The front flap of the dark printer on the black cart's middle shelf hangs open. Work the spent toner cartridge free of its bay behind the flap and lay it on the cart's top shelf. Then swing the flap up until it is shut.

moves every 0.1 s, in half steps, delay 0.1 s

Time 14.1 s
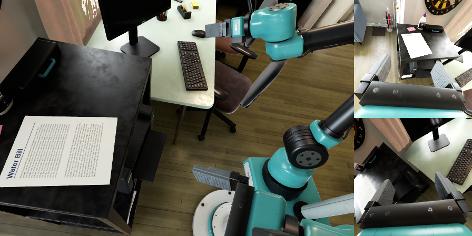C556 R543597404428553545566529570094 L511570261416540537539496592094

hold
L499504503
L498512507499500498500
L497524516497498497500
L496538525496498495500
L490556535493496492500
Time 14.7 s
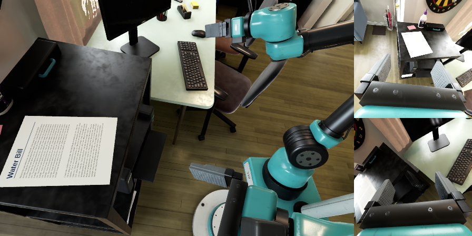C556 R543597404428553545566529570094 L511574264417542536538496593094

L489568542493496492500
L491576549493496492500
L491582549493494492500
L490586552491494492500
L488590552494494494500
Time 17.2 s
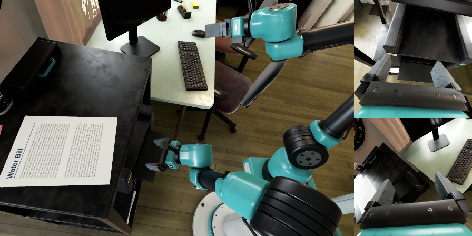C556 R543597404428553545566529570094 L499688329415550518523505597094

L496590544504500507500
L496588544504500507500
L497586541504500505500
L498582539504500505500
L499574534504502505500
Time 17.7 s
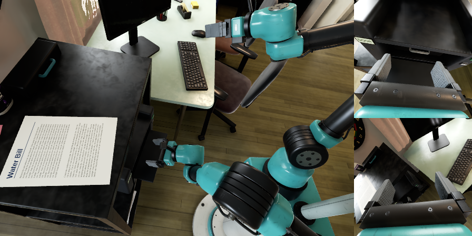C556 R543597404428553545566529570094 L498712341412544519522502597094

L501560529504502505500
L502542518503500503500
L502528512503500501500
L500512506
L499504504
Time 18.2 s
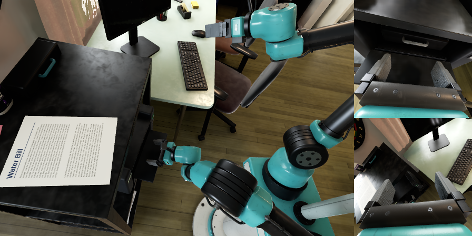C556 R543597404428553545566529570094 L498725347411541521523500597094

hold
hold
hold
L494502502499500498500
L485502505498500494500
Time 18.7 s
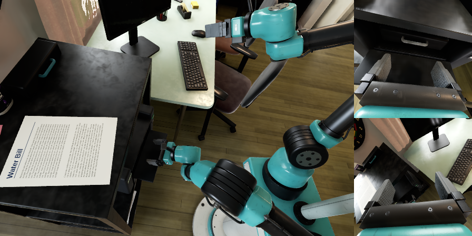C556 R543597404428553545566529570094 L498725347411541521523500597094

L473504509497502486500
L462506513496502482500
L460510511496502487500
L461512511497500491500
L461514511
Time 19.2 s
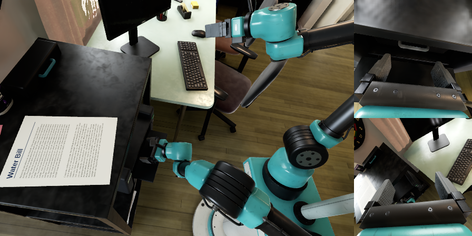C556 R543597404428553545566529570094 L490726350416551520524500597094

L465514509
L469514508
L471514508
L475514506
L478510505
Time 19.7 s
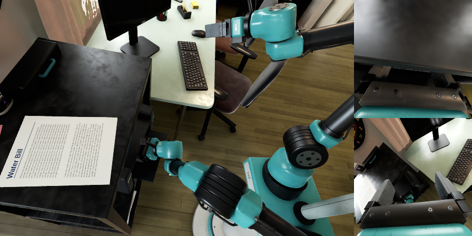C556 R543597404428553545566529570094 L480731352417553520524500597094

L480510504
L482510504
L484504503
L489500504
L492502503
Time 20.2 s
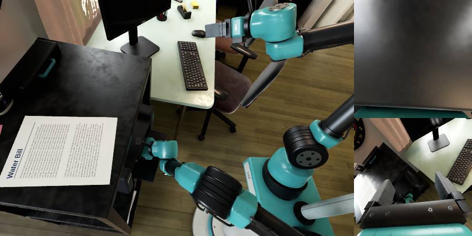C556 R543597404428553545566529570094 L475733353417553520523500597094

hold
hold
L500498500500500500460
L500498500500500500460
L500500500500500500460
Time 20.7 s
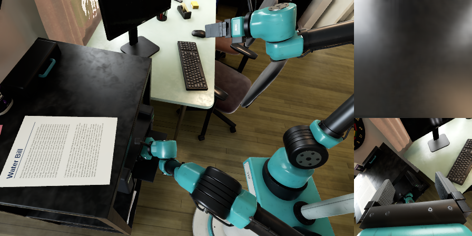C556 R543597404428553545566529570094 L474733354417553520523500597089

L500500500500500500490
L500500500500500500490
L500500500500500500490
hold
hold
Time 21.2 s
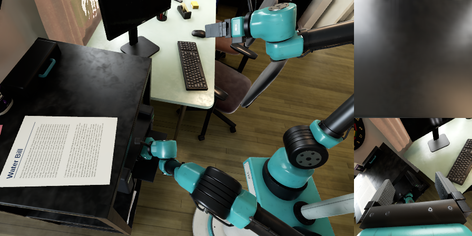C556 R543597404428553545566529570094 L474733354417553520524500597088

hold
hold
L502500499
L506498498501500502500
L514494497501500504500
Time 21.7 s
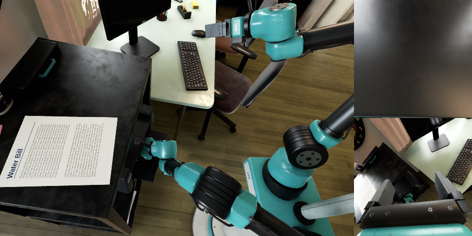C556 R543597404428553545566529570094 L474733354417553520524500597088

L522488495503500508500
L528484495504500511500
L532482494503500514500
L535480492503500516500
L541478491504500518500
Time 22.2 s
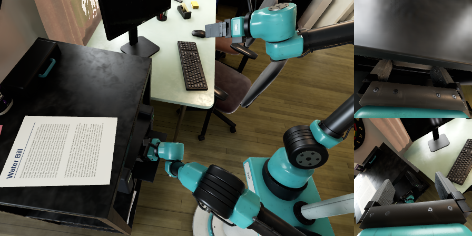C556 R543597404428553545566529570094 L480730352414546521523500597089

L543476490504500520500
L545474489503500522500
L549472488503500522500
L553472489504500520500
L558468489505500515500
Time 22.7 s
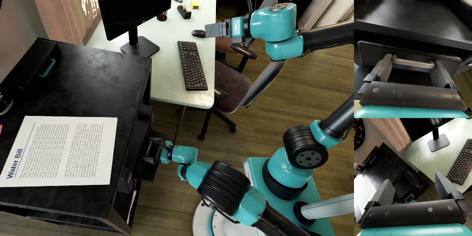C556 R543597404428553545566529570094 L493724349407529522523500597088

L561468486504500511500
L559462487501500508500
L555456488500500506500
L547452489
L539456491
